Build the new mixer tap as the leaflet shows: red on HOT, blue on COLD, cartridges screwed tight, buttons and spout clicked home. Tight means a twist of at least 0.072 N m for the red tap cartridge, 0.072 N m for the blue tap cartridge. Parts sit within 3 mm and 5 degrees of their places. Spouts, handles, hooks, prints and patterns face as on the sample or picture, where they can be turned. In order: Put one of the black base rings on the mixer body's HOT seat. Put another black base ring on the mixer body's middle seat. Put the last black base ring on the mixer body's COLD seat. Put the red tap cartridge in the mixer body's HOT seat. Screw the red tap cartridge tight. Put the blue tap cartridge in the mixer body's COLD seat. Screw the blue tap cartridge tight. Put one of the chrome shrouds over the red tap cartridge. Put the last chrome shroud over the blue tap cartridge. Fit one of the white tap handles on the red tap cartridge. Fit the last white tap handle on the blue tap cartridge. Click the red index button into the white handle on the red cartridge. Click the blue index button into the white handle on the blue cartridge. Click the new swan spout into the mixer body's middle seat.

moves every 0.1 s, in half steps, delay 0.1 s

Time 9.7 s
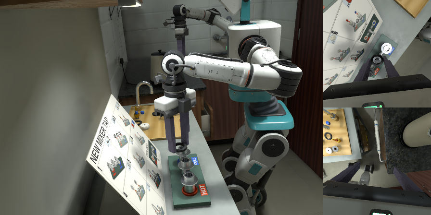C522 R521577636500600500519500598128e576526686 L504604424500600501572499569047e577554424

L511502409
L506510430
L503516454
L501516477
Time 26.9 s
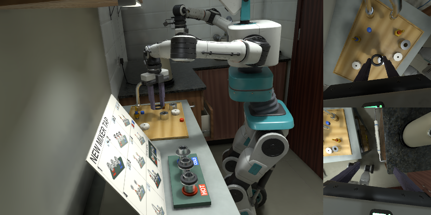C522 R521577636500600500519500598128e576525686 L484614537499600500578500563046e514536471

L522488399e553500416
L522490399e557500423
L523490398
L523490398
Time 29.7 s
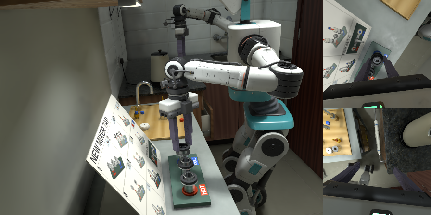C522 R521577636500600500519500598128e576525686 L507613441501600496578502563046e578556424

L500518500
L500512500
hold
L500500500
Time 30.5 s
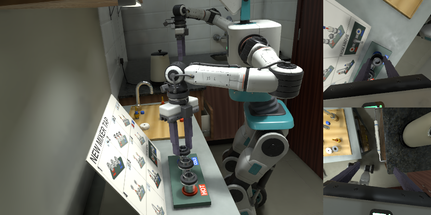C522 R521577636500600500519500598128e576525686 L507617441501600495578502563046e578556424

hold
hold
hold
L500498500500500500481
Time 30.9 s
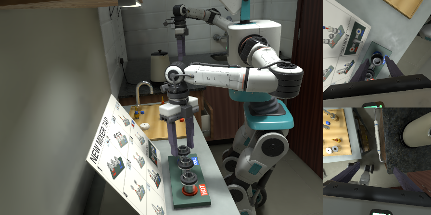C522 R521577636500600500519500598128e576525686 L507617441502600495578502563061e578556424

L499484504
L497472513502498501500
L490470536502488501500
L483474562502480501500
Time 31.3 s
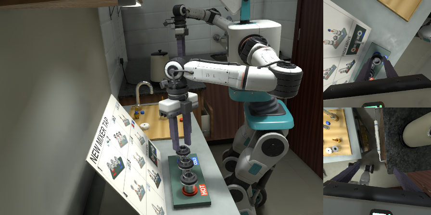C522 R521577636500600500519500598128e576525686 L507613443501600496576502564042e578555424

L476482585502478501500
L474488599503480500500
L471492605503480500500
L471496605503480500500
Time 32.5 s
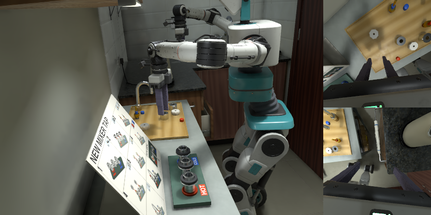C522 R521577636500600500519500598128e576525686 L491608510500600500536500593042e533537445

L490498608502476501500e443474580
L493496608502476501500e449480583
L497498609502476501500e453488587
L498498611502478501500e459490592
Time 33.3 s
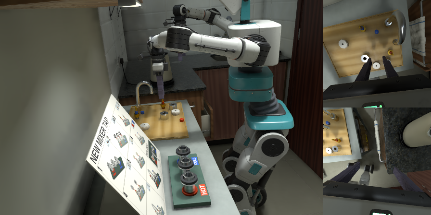C522 R521577636500600500519500598128e576525686 L489607558501600499503501600042e511530485

L500506572502480501500
L500508545502482501500
L498510520
L499508507502498501500
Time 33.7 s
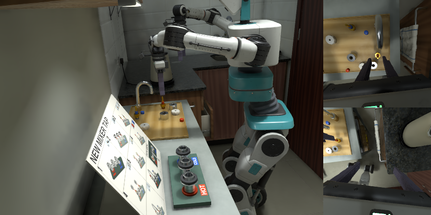C522 R521577636500600500519500598128e576525686 L489608572500600499490501599042e509530501

L499506502
hold
hold
hold
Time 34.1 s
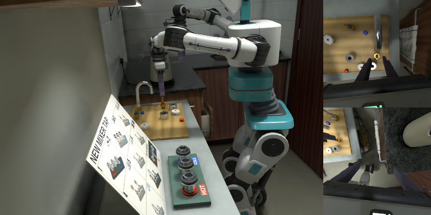C522 R521577636500600500519500598128e576525686 L489610573500600500489500599042e509531501

L500512500
L498526499
L500542497
L501552498
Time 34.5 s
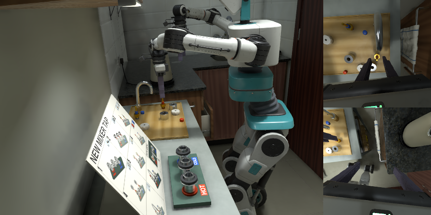C522 R521577636500600500519500598128e576525686 L489613572500600500490500599042e508533501

L500552500
L500544500
L500532500e499508504
L500520500
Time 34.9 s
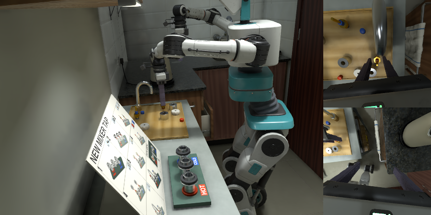C522 R521577636500600500519500598128e576525686 L489623572500600500490500599042e507538502

hold
L500502500
L500500500500500500475
hold
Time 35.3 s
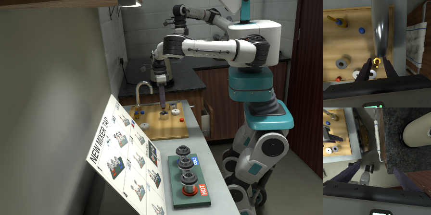C522 R521577636500600500519500598128e576525686 L489626572500600500490500599042e507539502

hold
hold
hold
hold
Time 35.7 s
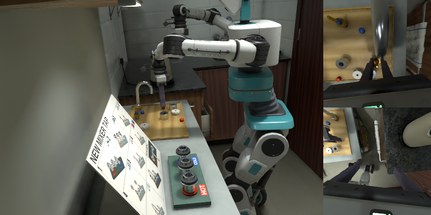C522 R521577636500600500519500598128e576525686 L489626572500600500490500599024e507539502

L500498500
L500482497500500500492
L499464492500498500500
L500458473500488500500
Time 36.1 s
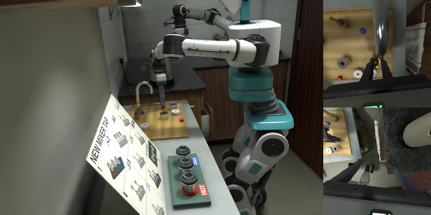C522 R521577636500600500519500598128e576525686 L489624572500600500490500599024e507538502

L501460450500478500500
L502466425501470498500
L503472406501466498500e520474411
L503480396498468499500
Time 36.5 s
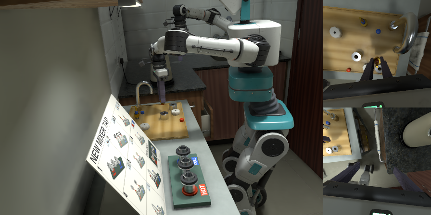C522 R521577636500600500519500598128e576525686 L489615559500600501472499596024e509533490

L505486392498470499500
L503490391498468499500
L503492391498466499500
L503492394498466499500e549498418
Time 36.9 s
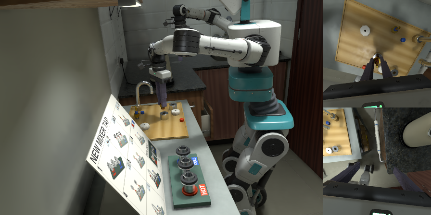C522 R521577636500600500519500598128e576525686 L490612538500600501452499588024e516531469

L505492392498464499500
L505490392497464500500
L507490392497464500500
L509490393498464499500
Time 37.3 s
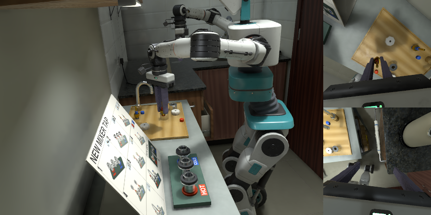C522 R521577636500600500519500598128e576525686 L491610511500600500427500569024e529532450

L509492393498464499500
L510492392498464499500
L513492391498464499500
L514490393497464500500
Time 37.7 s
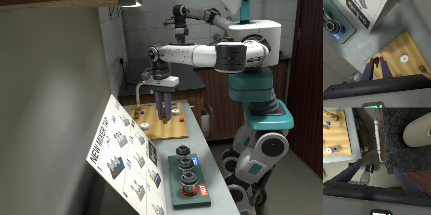C522 R521577636500600500519500598128e576525686 L493608487500600501411500546024e544539435

L514490393497464500500
L516490394497464500500
L519492394498464499500
L520490392500464500500
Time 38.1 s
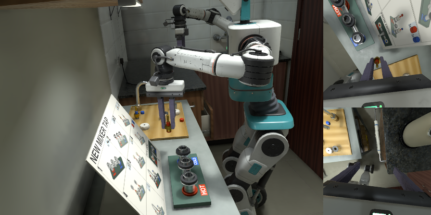C522 R521577636500600500519500598128e576525686 L497606464500600500402500519024e560547427

L522490394500464500500
L522490394497464500500e542532495
L523492395497466500500e535532496
L523492395498468499500e531526498
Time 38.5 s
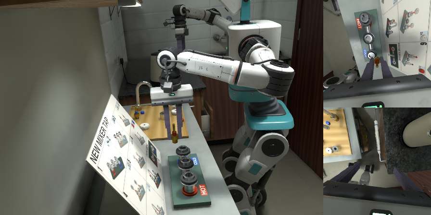C522 R521577636500600500519500598128e576525686 L502604440500600501400500492024e572554425

L523490395498470499500e524520500
L523492395497472500500
L522494397497474500500
L521496404497472500500
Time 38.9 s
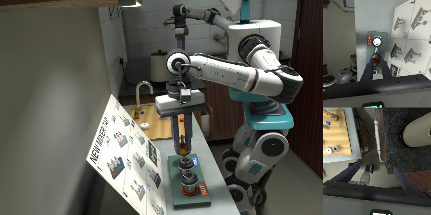C522 R521577636500600500519500598128e576525686 L507603417500600501405500469024e578559424

L516498418497470500500
L511500445497474500500
L504502471497482500500
L499506489497490500500
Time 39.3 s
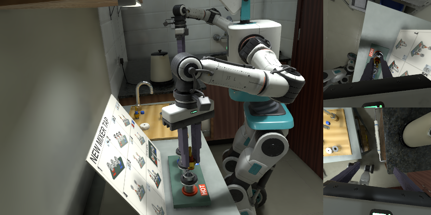C522 R521577636500600500519500598128e576525686 L511603402500600501413500451024e579559424

L497508497
hold
hold
hold
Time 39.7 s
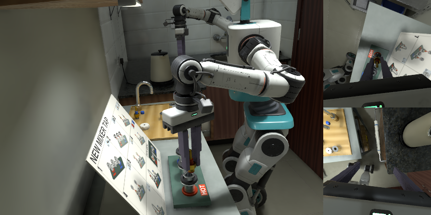C522 R521577636500600500519500598128e576525686 L511604401500600500414500448024e579559424

L495508509
L491516516
L494520513501500498500
L496518507
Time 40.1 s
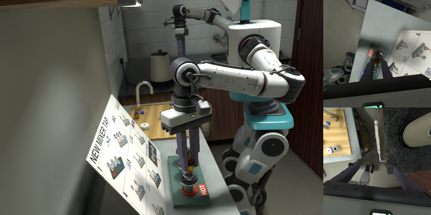C522 R521577636500600500519500598128e576525686 L510606403500600500414500448024e579559424

L497516503
L500514500
L500514500
L500514500
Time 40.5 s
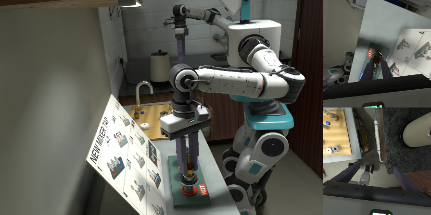C522 R521577636500600500519500598128e576525686 L509610404500600500414501448024e579559424

L500508500
hold
hold
L500504500500516500506
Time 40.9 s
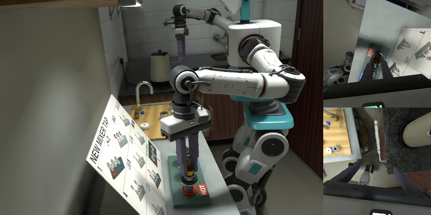C522 R522577636500600500519500598128e576525686 L509611404500600500414500448024e579559424

L500502500500536500500e502508501
L500502500500566500500
L500502500502594501500
L500502500502608501500
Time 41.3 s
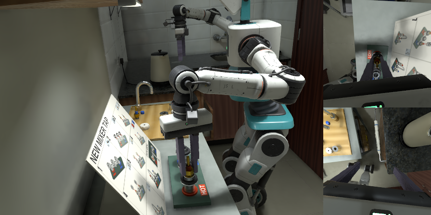C522 R521577636500600500519500598128e576525686 L509611404500600500401500483024e579560424

L500502500500610500500e500500500
L500502500500608500500
L500502500500602500500
L503502500500578500500
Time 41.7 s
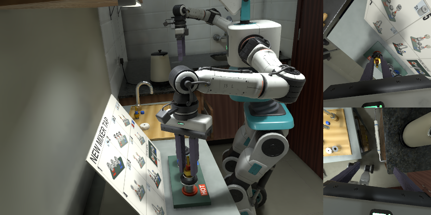C522 R521577636500600500519500598128e576525686 L509611404500600500421500561024e579559424

L503502500500552500500
L503502500500538500500e500504500
L503502500502536501500
L503502500502536501500
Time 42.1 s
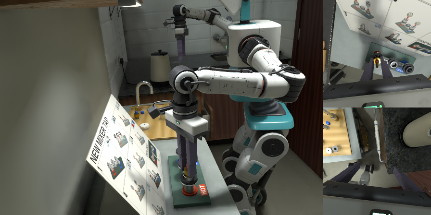C522 R521577636500600500519500598128e576525686 L509611404500600500451500587024e579558424

L503502500500540500500
L503502500500566500500
L503502500500594500500e500502500
L501502498500606500500
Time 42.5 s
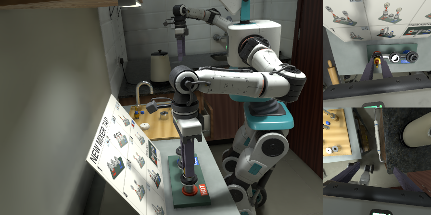C522 R521577636500600500519500598128e576525686 L509611404500600500493500600024e580558424

L501502498500608500500
L501502498500608500500e500500500
L501502498500608500500
L503502497500608500500
